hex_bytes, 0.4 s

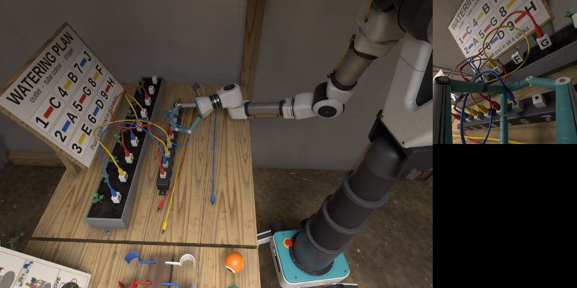R -204 702 722, -93 22 -31, 8 91 40, 7, tips 0 -7 165, 12 8 169, -7 2 165. Base. Camera 786, 0 76 66, 100 -1 0

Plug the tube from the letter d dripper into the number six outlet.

7D484482D800800800FFF8007EC81380780D8057EF80E805800800800
